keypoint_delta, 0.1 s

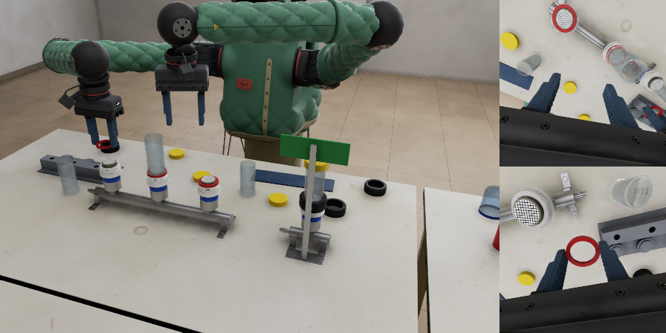R -369 472 1008, 1 100 0, -95 0 32, 46. L -144 375 919, 0 100 -1, -100 0 -2, 62. Base. Camera 612, 0 48 88, 100 -1 0

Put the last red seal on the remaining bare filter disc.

R519480453488499503510499495 L547530520500501501500501501 B500500500
